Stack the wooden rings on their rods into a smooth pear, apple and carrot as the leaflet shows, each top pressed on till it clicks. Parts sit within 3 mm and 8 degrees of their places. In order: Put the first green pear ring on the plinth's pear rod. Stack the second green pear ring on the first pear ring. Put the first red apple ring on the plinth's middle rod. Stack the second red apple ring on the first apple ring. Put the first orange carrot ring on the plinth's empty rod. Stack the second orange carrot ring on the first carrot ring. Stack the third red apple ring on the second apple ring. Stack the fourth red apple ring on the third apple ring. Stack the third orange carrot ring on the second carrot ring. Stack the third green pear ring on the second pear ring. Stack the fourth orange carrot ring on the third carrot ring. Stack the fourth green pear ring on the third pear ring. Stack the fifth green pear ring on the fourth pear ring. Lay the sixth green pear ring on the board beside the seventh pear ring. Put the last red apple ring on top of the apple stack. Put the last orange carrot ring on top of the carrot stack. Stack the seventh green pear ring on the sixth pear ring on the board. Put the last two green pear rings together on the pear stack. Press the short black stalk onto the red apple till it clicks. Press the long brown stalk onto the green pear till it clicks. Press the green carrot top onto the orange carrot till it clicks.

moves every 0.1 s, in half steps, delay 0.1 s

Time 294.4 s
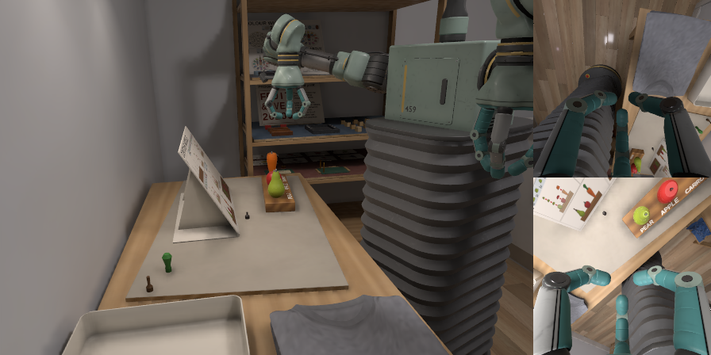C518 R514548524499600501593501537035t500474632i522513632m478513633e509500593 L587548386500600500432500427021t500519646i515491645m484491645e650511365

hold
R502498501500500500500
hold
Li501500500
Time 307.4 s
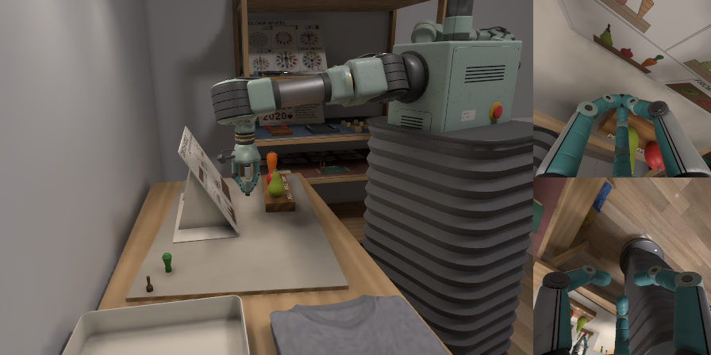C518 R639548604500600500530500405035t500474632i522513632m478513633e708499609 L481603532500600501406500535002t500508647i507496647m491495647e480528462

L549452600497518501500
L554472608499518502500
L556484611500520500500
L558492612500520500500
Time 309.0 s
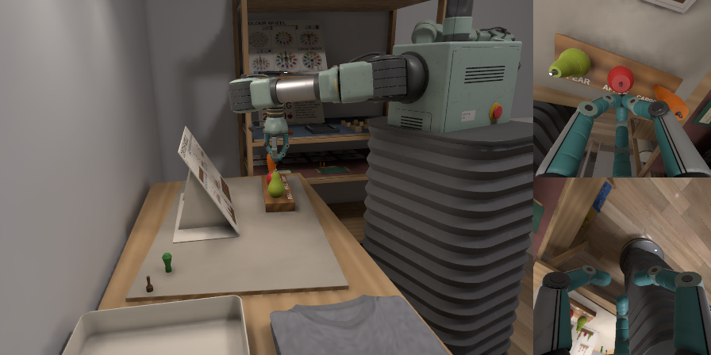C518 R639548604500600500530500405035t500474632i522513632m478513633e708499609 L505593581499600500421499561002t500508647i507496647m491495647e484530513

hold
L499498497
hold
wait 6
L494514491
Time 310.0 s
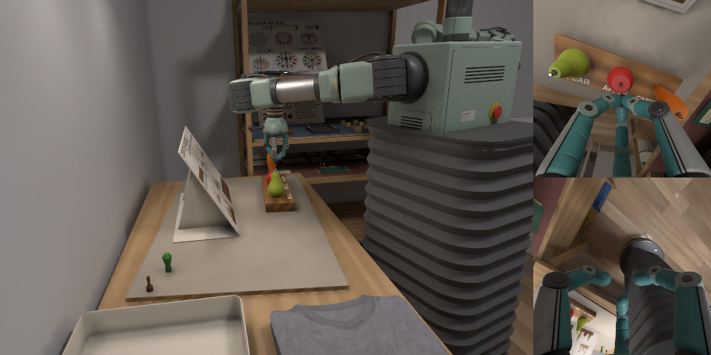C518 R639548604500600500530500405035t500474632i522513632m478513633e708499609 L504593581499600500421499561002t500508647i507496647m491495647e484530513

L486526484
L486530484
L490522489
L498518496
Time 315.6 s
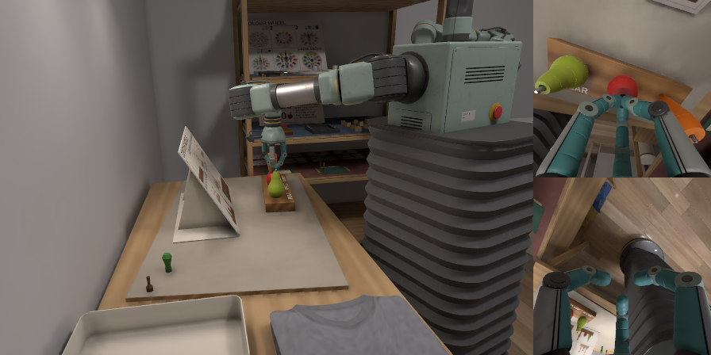C518 R639548604500600500530500405035t500474632i522513632m478513633e708499609 L502601579500600500421500561000t500506646i506496647m491495647e484534512

L501488498
L501482498
L501488498
L501502498
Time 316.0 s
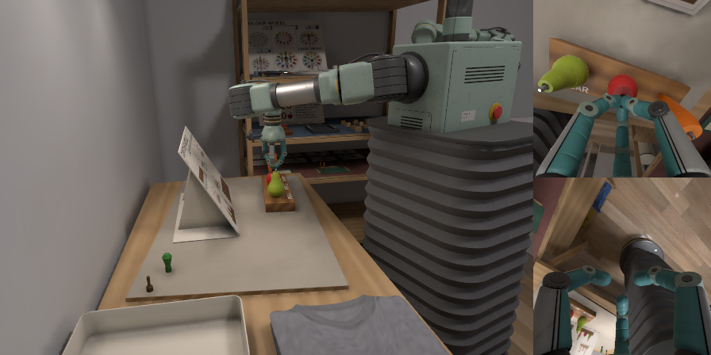C518 R639548604500600500530500405035t500474632i522513632m478513633e708499609 L502599579500600500421500561000t500506646i506496647m491495647e484534511

L501510498
L501510498
hold
hold
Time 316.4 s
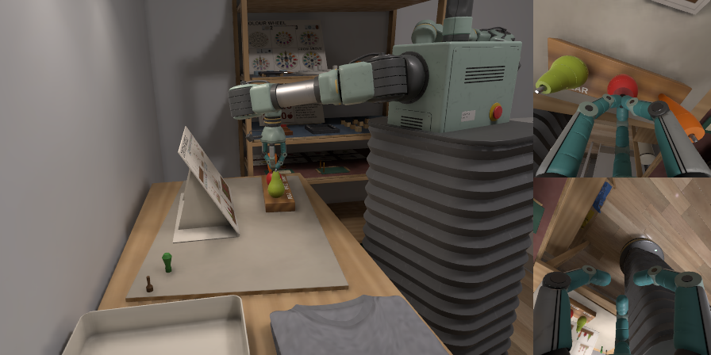C518 R639548604500600500530500405035t500474632i522513632m478513633e708499609 L502601579500600500421500561000t500506646i506496647m491495647e484534511

hold
L499508497
L499514497
L499522497
L499528497
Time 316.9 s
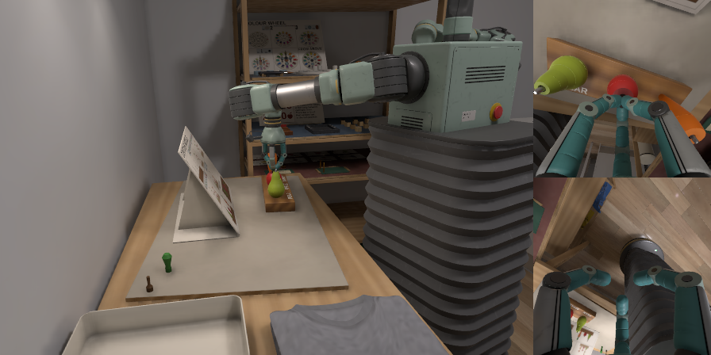C518 R639548604500600500531500405035t500474632i522513632m478513633e708499609 L502601579500600500421500561000t500506646i506496647m491495647e484534511

hold
L499528497
hold
hold
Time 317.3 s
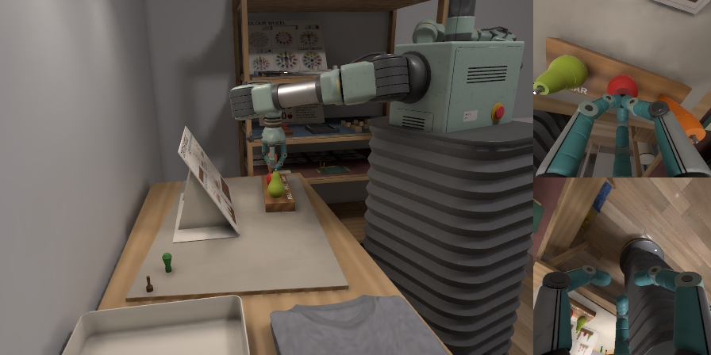C518 R640548604500600500531500405035t500474632i522513632m478513633e708499609 L502601579500600501420499561000t500507646i506496647m491496647e484535512

hold
hold
L500520496
L500510496
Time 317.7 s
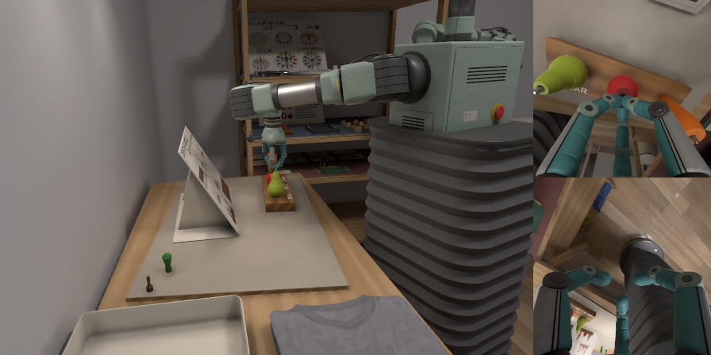C518 R639548604500600500531500405035t500474632i522513632m478513633e708499609 L502601580500600500420500561000t500507646i506496647m491496647e485535512

L500502496
L499496497
L499494497
hold
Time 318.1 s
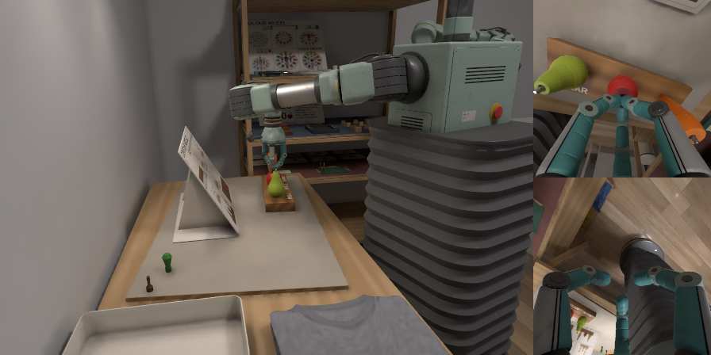C518 R639548604500600500530500405035t500474632i522513632m478513633e708499609 L502601580500600500421500561000t500506646i506496647m491495647e484534512

hold
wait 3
L501496498
L501494498
L501492498
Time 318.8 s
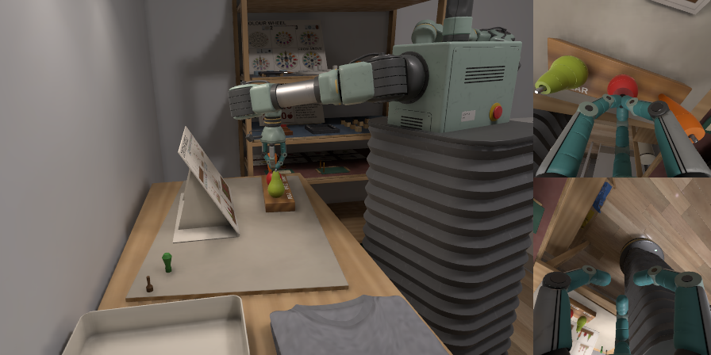C518 R639548604500600500530500405035t500474632i522513632m478513633e708499609 L502600579500600500421500561000t500506646i506496647m491495647e484534512

hold
hold
hold
hold
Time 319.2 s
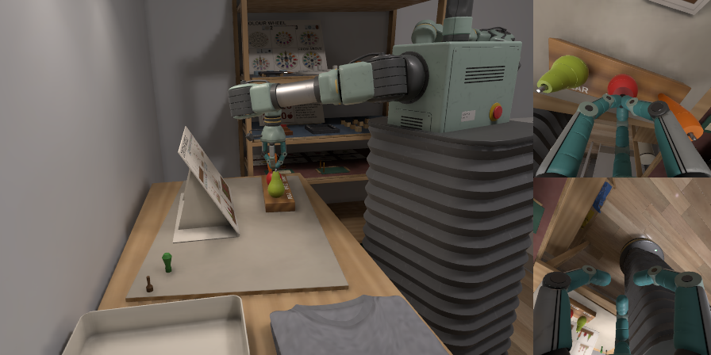C518 R639548604500600500530500405035t500474632i522513632m478513633e708499609 L502600579500600500421500561000t500506646i506496647m491495647e484534511

L499496497497500493500i475515480
L497494498495500490500
L496492500490500485500
L495492501490500485500
L497492501493500489500
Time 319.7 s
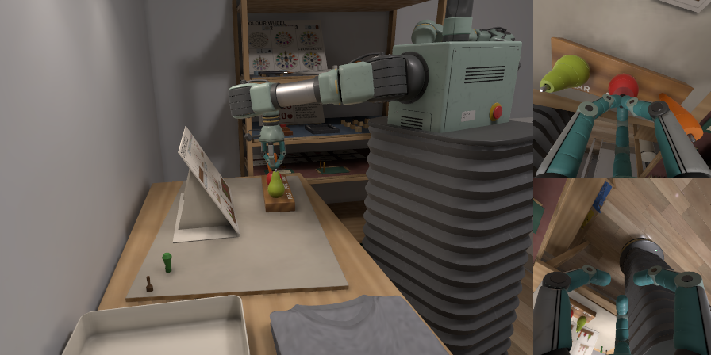C518 R639548604500600500530500405035t500474632i522513632m478513633e708499609 L502599579505600497421505561000t500506646i506496647m491495647e484533512

hold
L501496498499500497500
hold
hold
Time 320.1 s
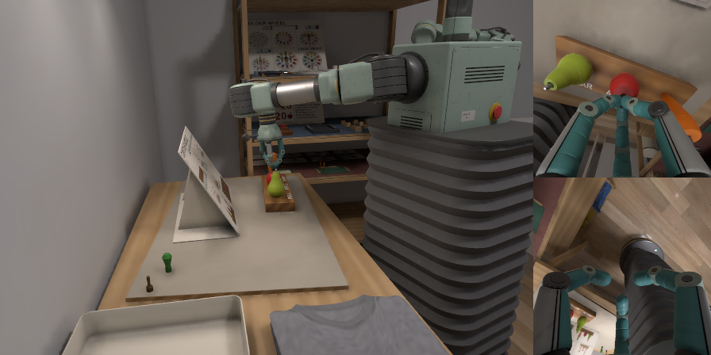C518 R639548604500600500530500405035t500474632i522513632m478513633e708499609 L502599580510599494421511560000t500506646i506496647m491495647e485533513

L501498498
L503500499
L503504499
L503510499
L501514498
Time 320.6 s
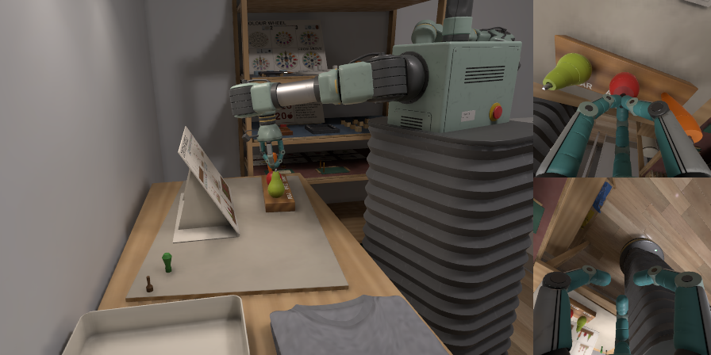C518 R639548604500600500530500405035t500474632i522513632m478513633e708499609 L502599580510599494421511560000t500506646i506496647m491495647e485533514

L501516498
L501518498
L501520498
L501520498
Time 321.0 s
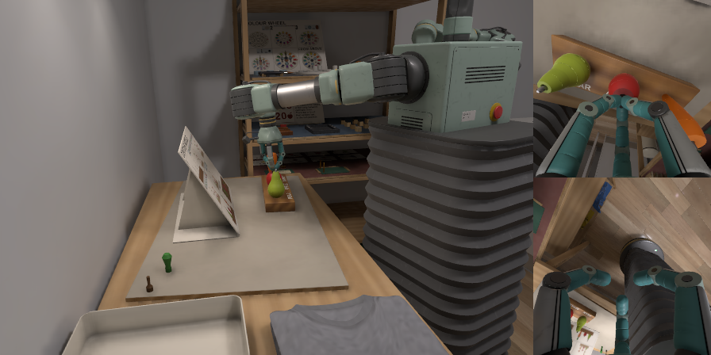C518 R639548604500600500531500405035t500474632i522513632m478513633e708499609 L502601580510599494421511560000t500506646i506496647m491495647e485534514

hold
hold
L501510498
L501502498
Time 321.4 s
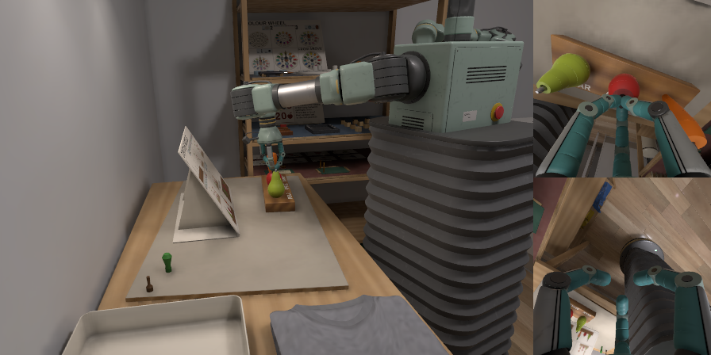C518 R639548604500600500531500405035t500474632i522513632m478513633e708499609 L502601580510599494421511560000t500506645i507496647m491495647e485535514

L501496498
L501490498
hold
hold
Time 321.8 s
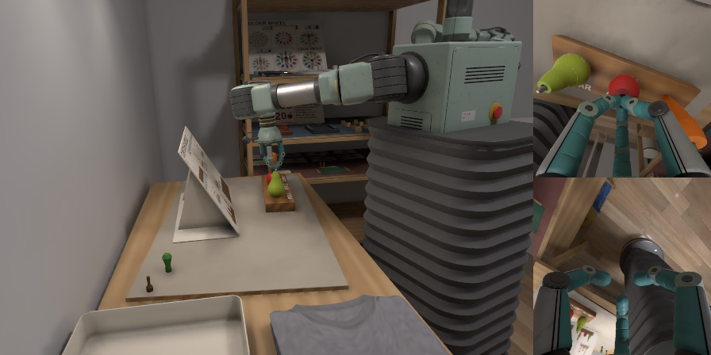C518 R639548604500600500530500405035t500474632i522513632m478513633e708499609 L502601580510599494421512560000t500506645i506496647m491495647e485534514

L501490498
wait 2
L501490498
L501492498
L501494498
L501496498t500491495i486508491m513508492
Lt500501500i499500500m501500500
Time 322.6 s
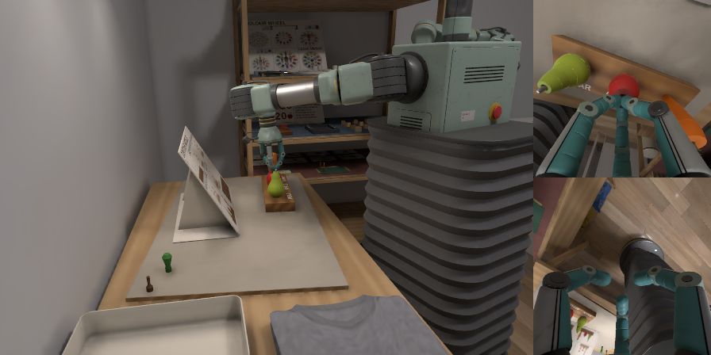C518 R639548604500600500530500405035t500474632i522513632m478513633e708499609 L502601580510599494421512560000t500506646i507496647m491495647e485534514

Lt500502500i501499500m499499500
Lt500503500i503498500m497499500
Lt500503499i503498499m497498499
Lt500506500i507496499m495497499
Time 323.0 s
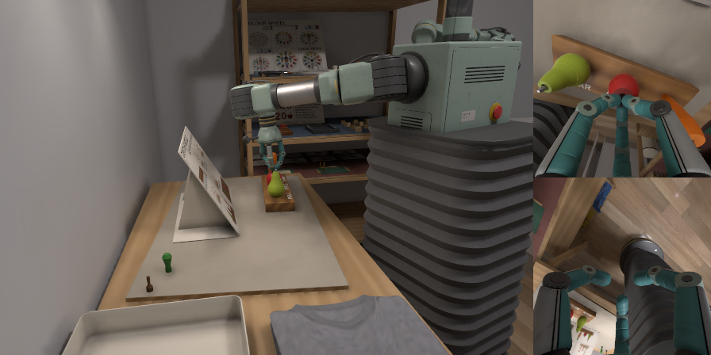C518 R639548604500600500530500405035t500474632i522513632m478513633e708499609 L502601580510599494421511560005t500509646i509495648m489494647e485534514

Lt500506501i506497500m497498500
Li504498500m498499500
hold
Lt500501500
Lt500501500
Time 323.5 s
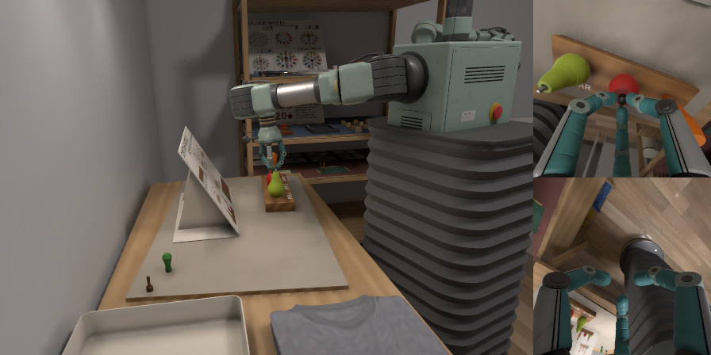C518 R639548604500600500530500405035t500474632i522513632m478513633e708499609 L502601580510599494421511560016t500516646i514492647m486492647e485534514

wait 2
L502490497507500511500
L502482497513500522500
L505472496512500519500
L502464489507500511500t500504500i503498500m497498500
L492458460502494504500t500505500i504498500m496498500
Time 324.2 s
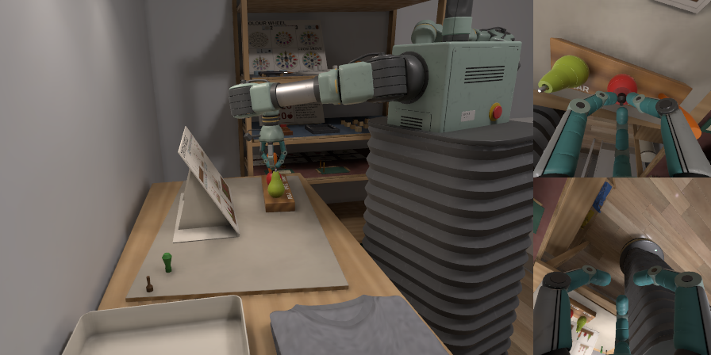C518 R639548604500600500531500405035t500474632i522513632m478513633e708499609 L502599580502600499421502561016t500516646i514492647m486492647e484533512

L479456422501488503500
L473464390500482500500
L468476371500480500500
L468486364500480500500
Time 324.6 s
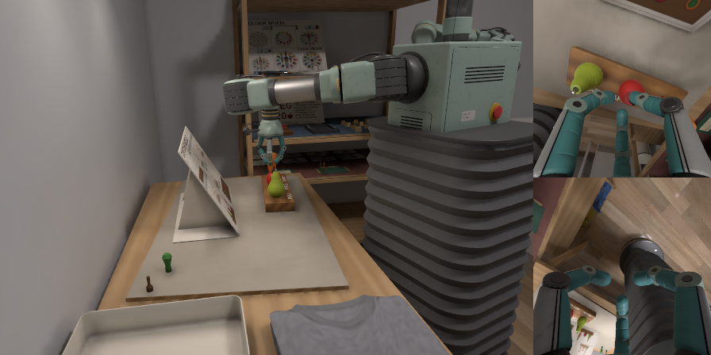C518 R639548604500600500531500405035t500474632i522513632m478513633e708499609 L499593570499600500417499556025t500521647i518490647m482490647e481529502

L468494364500480500500
L468496364500482500500
L468498364498482499500
L465498364498482499500
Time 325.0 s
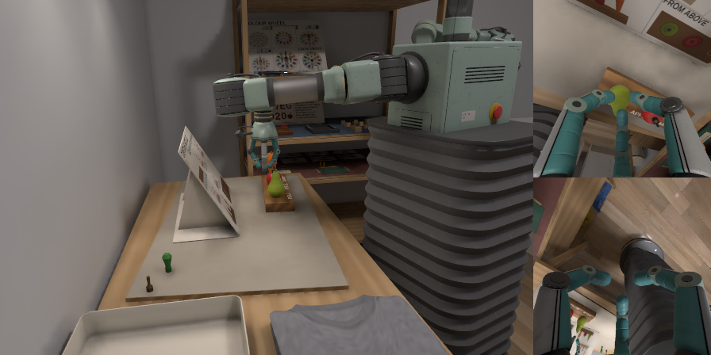C518 R639548604500600500530500405035t500474632i522513632m478513633e708499609 L494591548499600501412499547025t500521646i518490647m482490647e478528479

L464498366498480499500
L462496367500480500500
L457496366500480500500
L453496369500480500500
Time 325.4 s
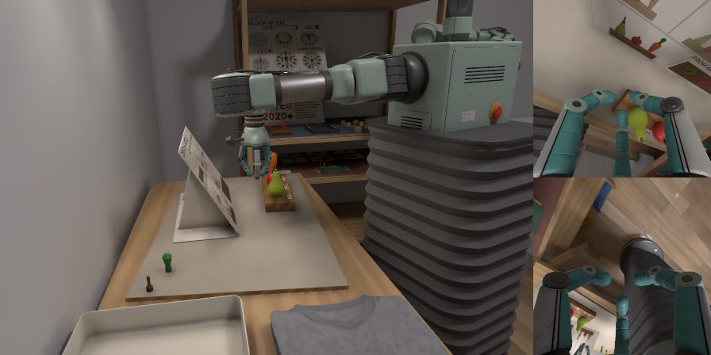C518 R639548604500600500531500405035t500474632i522513632m478513633e708499609 L487591526500600500407500537025t500521646i518490647m482490647e481524456

L451498369500480500500
L447498372500480500500
L443498374500480500500
L438496376500482500500
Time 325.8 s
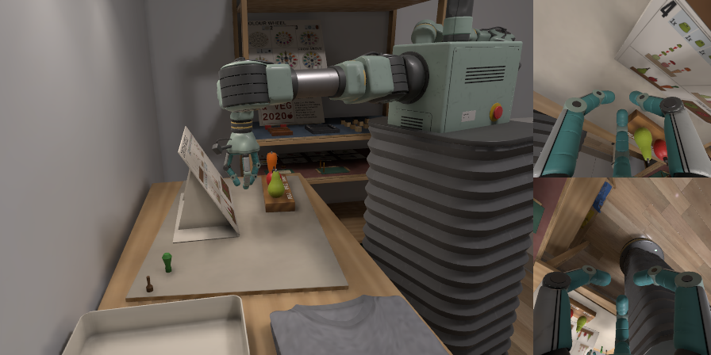C518 R639548604500600500530500405035t500474632i522513632m478513633e708499609 L479591504500600501403500526025t500521646i518490647m482490647e489518436

L436496377500482500500e550476432
L433496380499486502500e547482442
L430498380499488502500e541484452
L426498383e530490467
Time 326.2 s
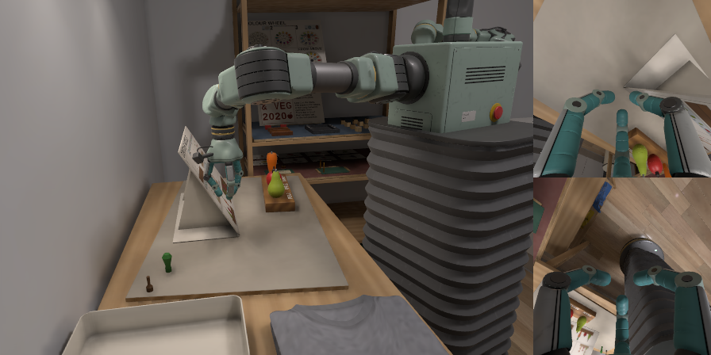C518 R639548604500600500530500405035t500474632i522513632m478513633e708499609 L468591484500600501401500516025t500521646i518490647m482490647e498513423

L422496385
L419496387
L419498387
L418498389
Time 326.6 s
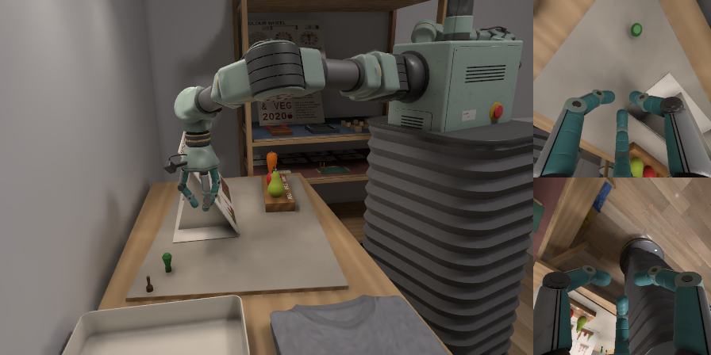C518 R639548604500600500531500405035t500474632i522513632m478513633e708499609 L455591465500600501401500513025t500521646i518490647m482490647e503511418

L418500389e489508510
L418510392e481516519
L423526395e468528530
L430552406
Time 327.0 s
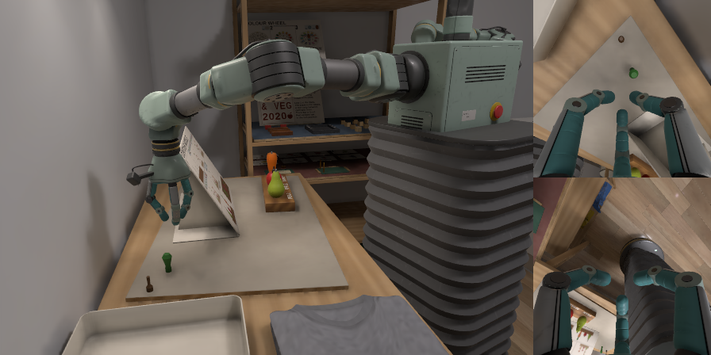C518 R639548604500600500531500405035t500474632i522513632m478513633e708499609 L441592447500600501401500513025t500521646i518490647m482490647e502512419

L442574423
L460580446499500502500
L476572467
L490546482
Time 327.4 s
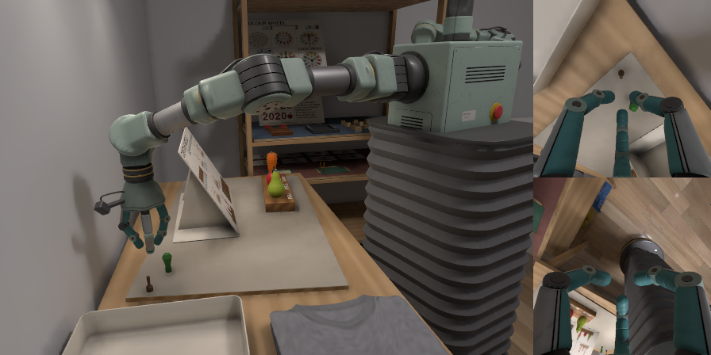C518 R639548604500600500530500405035t500474632i522513632m478513633e708499609 L430603434501600501401501513025t500521646i518490647m482490647e495518426

L498522492
hold
hold
hold
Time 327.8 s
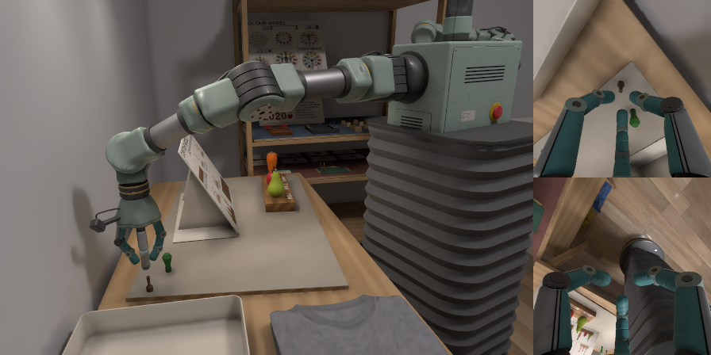C518 R639548604500600500531500405035t500474632i522513632m478513633e708499609 L429610432500600500401500513025t500521646i518490647m482490647e493521430

hold
hold
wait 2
L504494500
hold
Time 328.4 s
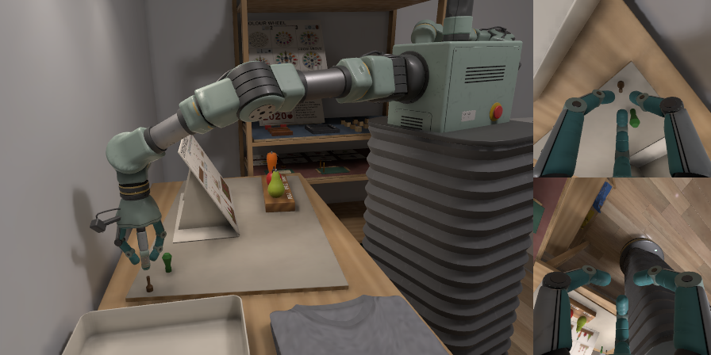C518 R639548604500600500531500405035t500474632i522513632m478513633e708499609 L429610432500600500401500513025t500521646i518490647m482490647e493521430

hold
hold
L505522499
L505546499
L505556499
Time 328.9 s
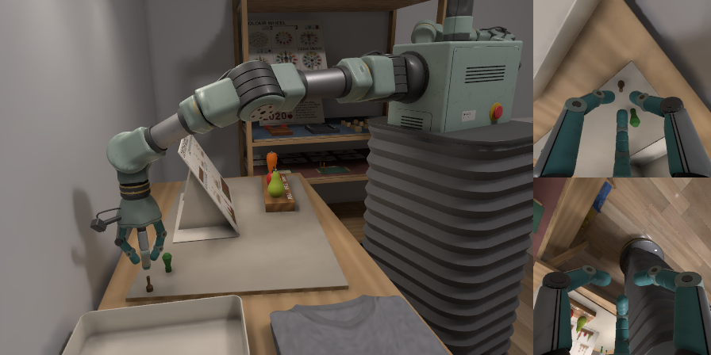C518 R639548604500600500530500405035t500474632i522513632m478513633e708499609 L429610432500600500401500513025t500521646i518490647m482490647e493521430

L503552499
L504544498
L502538497
L501528498
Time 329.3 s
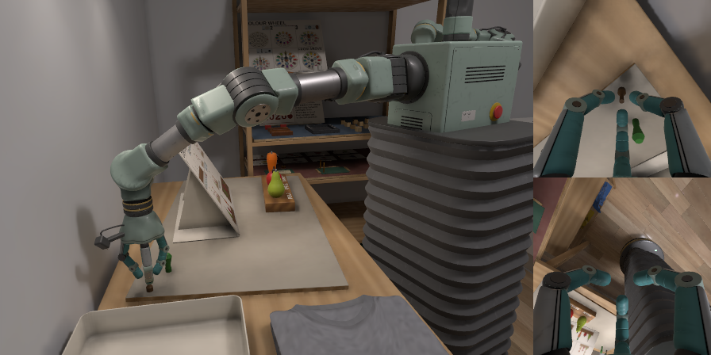C518 R639548604500600500530500405035t500474632i522513632m478513633e708499609 L430620432500600501401500513025t500521646i518490647m482490647e490524435

L501516498
L503506499
hold
hold
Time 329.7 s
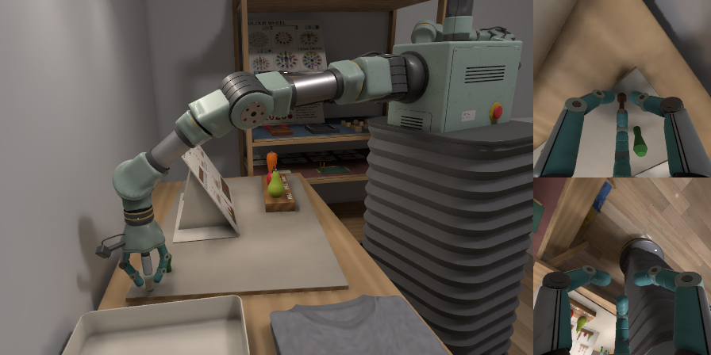C518 R639548604500600500530500405035t500474632i522513632m478513633e708499609 L429624432500600500401500513025t500521646i518490647m482490647e488526439

Lt500496500i496503500m504502500
Lt500495500i495503500m505503500
Lt500495500i495503500
Lt500495500i494503500m505503500
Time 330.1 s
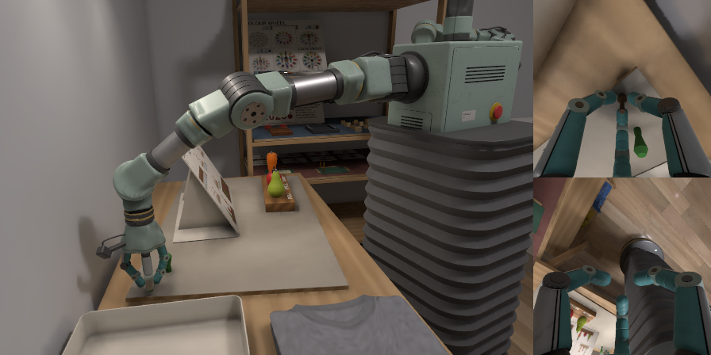C518 R639548604500600500530500405035t500474632i522513632m478513633e708499609 L429624432500600500401500513018t500517647i515492647m485492647e488526439

Lt500495500i495503500m505503500
Lt500495500i494503500m505503500
Lt500495500i494503499m505503499
Lt500495500i494503499m505503499
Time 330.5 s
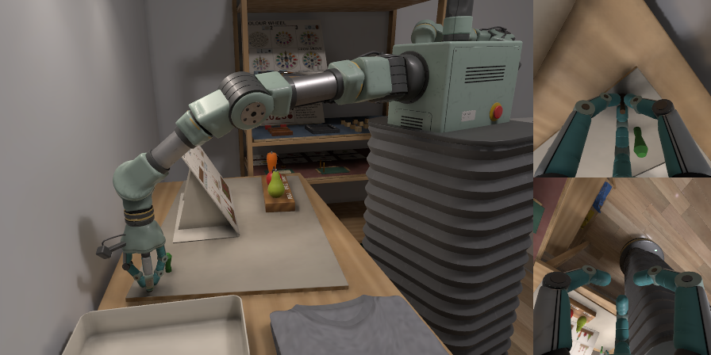C518 R639548604500600500530500405035t500474632i522513632m478513633e708499609 L430624432500600500401500513006t500512647i509495647m490495647e488526439

Lt500498499i496502498m504502498
Lt500497498i495503497m505503497
Li495503496
L503498499
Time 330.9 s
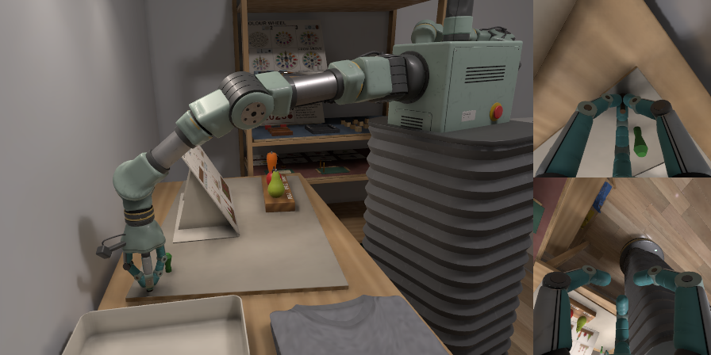C518 R639548604500600500530500405035t500474632i522513632m478513633e708499609 L430624432500600500401500513004t500511647i508495647m491495647e488526439

hold
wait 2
L503496499i497502498m504502498
L503492499
L503486499
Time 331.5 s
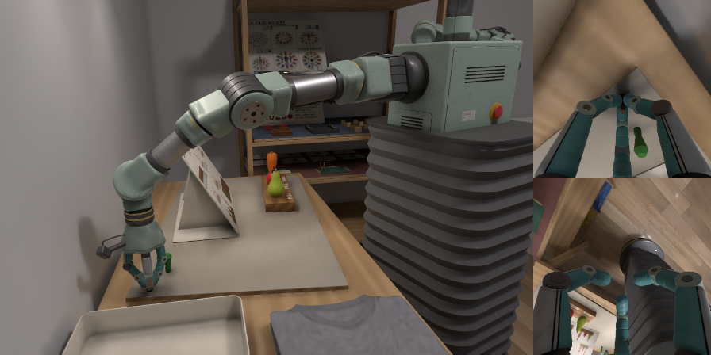C518 R639548604500600500530500405035t500474632i522513632m478513633e708499609 L429624431500600500401500513003t500511647i508496646m491495647e488526439

L503480499
L504468500
L504456500e512480472
Re497498501 L503434499e519470465
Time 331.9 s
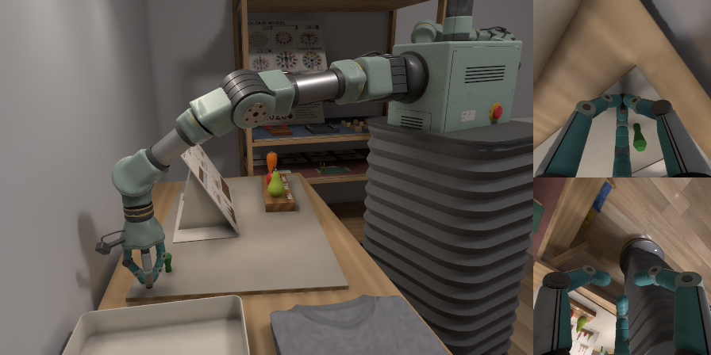C518 R639548604500600500530500405035t500474632i522513632m478513633e708499609 L430621432500600500401500513003t500511647i508496646m492495647e489525437

L504414500500502500500e526466457
Re497500501 L510392511500504500500e533456450
L518378525500508500500e539450447
L530378546500512500500
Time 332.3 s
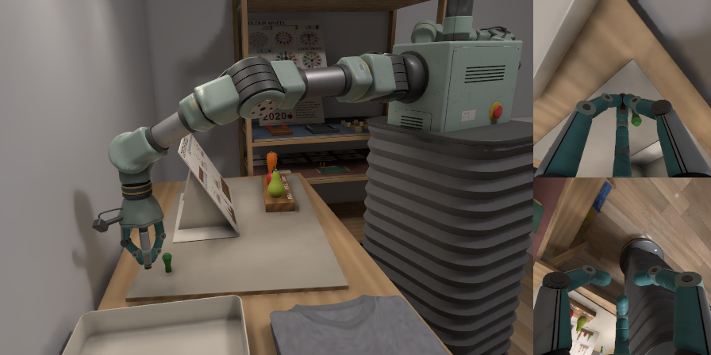C518 R639548604500600500531500405035t500474632i522513632m478513633e708499609 L430607433500600501401500514003t500511647i508496646m492495647e493519429

L543386568500514500500
L557406588500514500500
L564424602500514500500
L569442610500514500500
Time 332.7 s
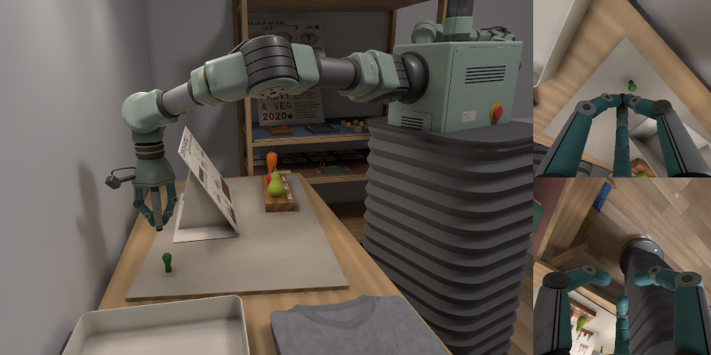C518 R639548604500600500531500405035t500474632i522513632m478513633e708499609 L437590444500600500402500521003t500511647i508496646m492495647e500510421

L571454614500514500500e509484494
L575464616500512500500e499496502
L577472617501512498500
L578478618501514498500
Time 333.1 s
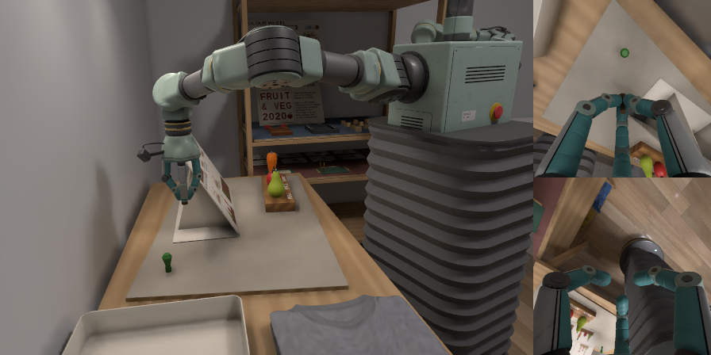C518 R639548604500600500530500405035t500474632i522513632m478513633e708499609 L449583463499600500404499529003t500511647i508496646m492495647e502506420

L577482619501514498500
L577486619500514500500
L576490621500514500500
L577494619500514500500
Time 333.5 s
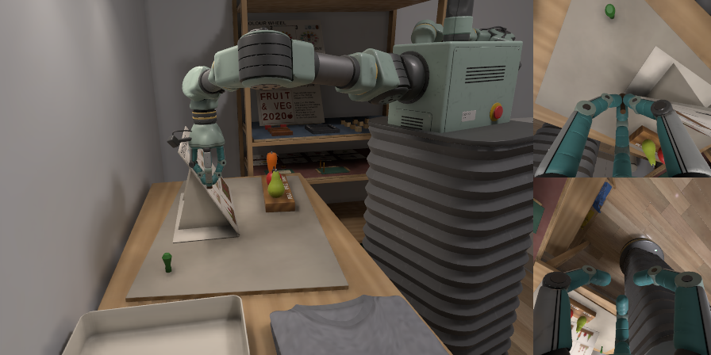C518 R639548604500600500531500405035t500474632i522513632m478513633e708499609 L461580483499600500407500536003t500511647i508496646m492495647e499507423

L577496619501512498500
L577496619501512498500t500496498i497502499m503503498
L577498619503514499500
L577498619502514501500
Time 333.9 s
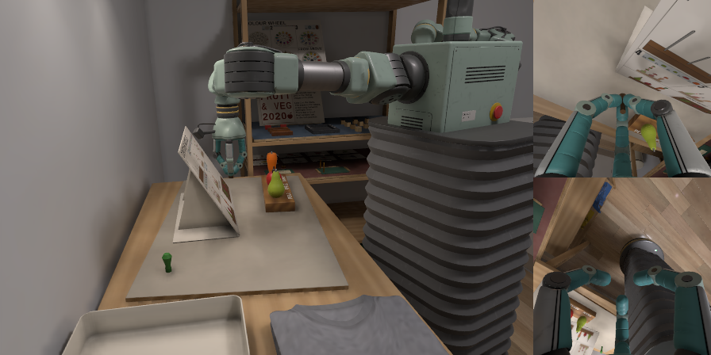C518 R639548604500600500531500405035t500474632i522513632m478513633e708499609 L473580503500600500410500543003t500510647i508496647m491495647e491512433

L577500619500514500500
L577500619500514500500e453562624
L577500619501514498500e461552633
L576500621500514500500
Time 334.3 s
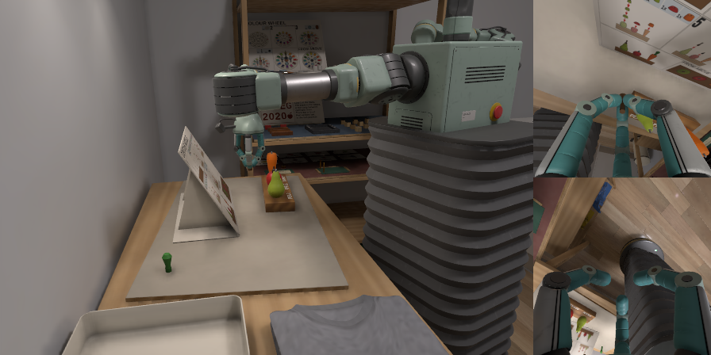C518 R639548604500600500530500405035t500474632i522513632m478513633e708499609 L486581523500600500414500550003t500510646i508496647m491496647e483523450

L577502619500512500500
L577504619502512501500
L575508616502512501500
L565512600502512501500
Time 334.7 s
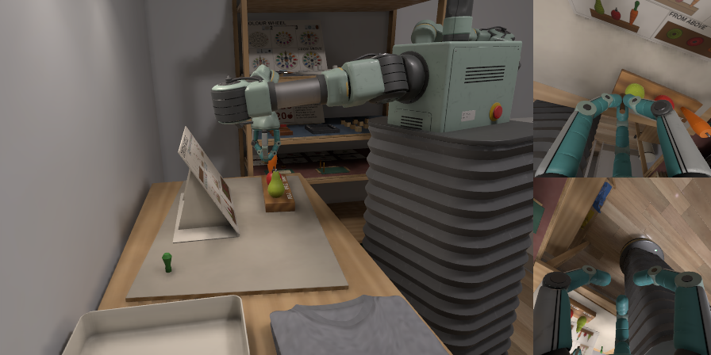C518 R639548604500600500530500405035t500474632i522513632m478513633e708499609 L498581543500600500417500556003t500510646i508496647m491496647e479530473

L553516579500510500500
L532512547
L517506522
hold
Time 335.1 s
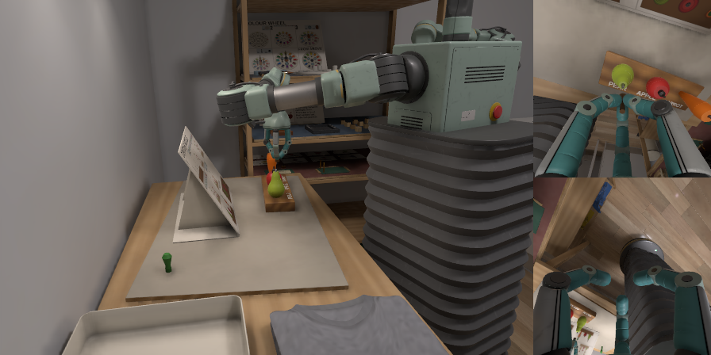C518 R639548604500600500530500405035t500474632i522513632m478513633e708499609 L506584556500600499420500560003t500510646i508496647m491496647e479534490

hold
hold
hold
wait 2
L499498497
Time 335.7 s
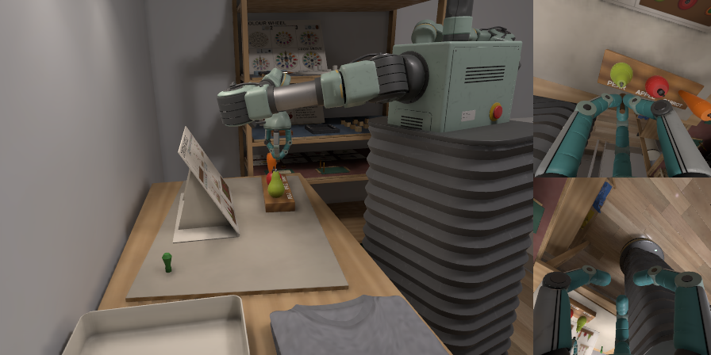C518 R639548604500600500530500405035t500474632i522513632m478513633e708499609 L506584556500600500420500561003t500510646i508496647m491496647e480535492

hold
hold
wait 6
L495514492498500499500
L490528489497500498500
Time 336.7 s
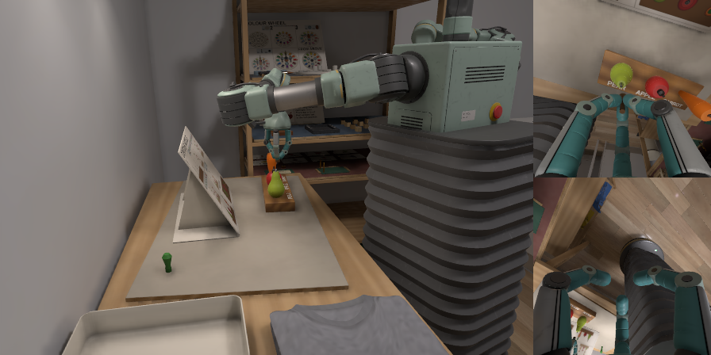C518 R639548604500600500530500405035t500474632i522513632m478513633e708499609 L506584556500600500420500561003t500510646i508496647m491496647e480535491

L490532489
L495524492
L498518496
L501514498
